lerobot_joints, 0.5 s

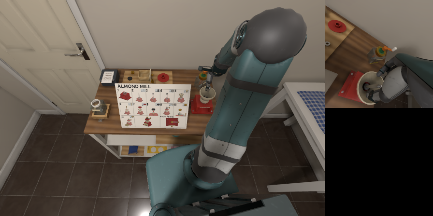R joints 28 21 119 18 1, 485 -205 1075, -23 13 -96, 85 -46 -26, 28, tips 15 16 125, 15 74 125, 7 44 74. Torso joints 767. Base. Head -12 58. Camera 7 159 1703, 51 -10 -85, -20 -98 0
{"j1.pos": 27.6, "j2.pos": 21.3, "j3.pos": 118.5, "j4.pos": 18.3, "j5.pos": 0.9, "grip.pos": 29, "thumb_x.pos": 15.3, "thumb_y.pos": 16.4, "thumb_z.pos": 124.7, "index_x.pos": 15.4, "index_y.pos": 74.5, "index_z.pos": 125.4, "middle_x.pos": 6.5, "middle_y.pos": 43.8, "middle_z.pos": 73.8, "t1.pos": 766.6, "forward.pos": 0.0, "left.pos": 0.0, "turn_left.pos": 0.0, "pan.pos": -11.6, "tilt.pos": 58.4}

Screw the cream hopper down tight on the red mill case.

{"j1.pos": 24.1, "j2.pos": 26.3, "j3.pos": 112.0, "j4.pos": 27.1, "j5.pos": -24.2, "grip.pos": 13, "thumb_x.pos": 15.3, "thumb_y.pos": 28.1, "thumb_z.pos": 123.8, "index_x.pos": 15.5, "index_y.pos": 59.1, "index_z.pos": 124.5, "middle_x.pos": 6.6, "middle_y.pos": 43.7, "middle_z.pos": 72.8, "t1.pos": 766.6, "forward.pos": 0.0, "left.pos": 0.0, "turn_left.pos": 0.0, "pan.pos": -11.4, "tilt.pos": 58.4}
